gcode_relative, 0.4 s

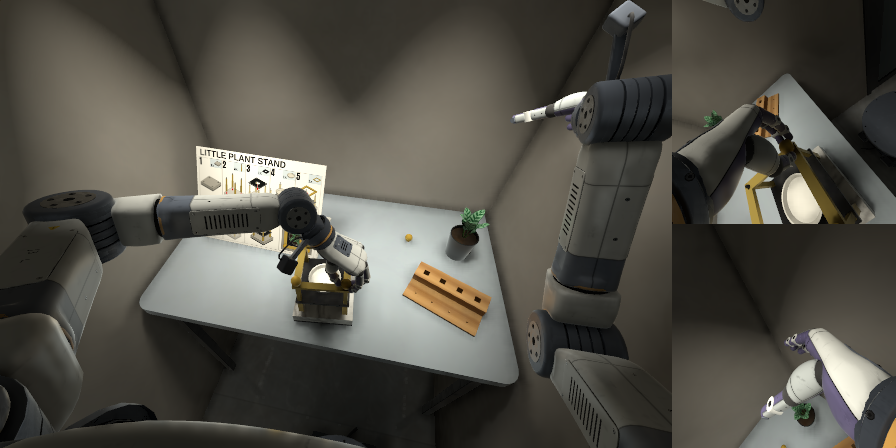R 678 -270 1321, 74 34 -57, 42 -91 0, 96, tips 15 -12 123, 21 106 124, 4 106 125, -13 107 122, -28 104 102. L 442 54 1009, 1 1 -100, 7 100 1, 17, tips 16 -30 124, 24 -62 125, 7 -63 125, -10 -43 56, -22 -41 51. Base. Camera 127 15 1568, 65 13 -75, 19 -98 0

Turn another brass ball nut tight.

T2 G91 G1 X0.5 Y-0.7 Z-0.2 A-0.2 B-0.3 C-42.5 S2.3
T2 M100 (thumb) -0.9 6.6 2.2
T2 M100 (index) 0.7 -2.7 0.3
T2 M100 (middle) 0.0 -1.8 1.2
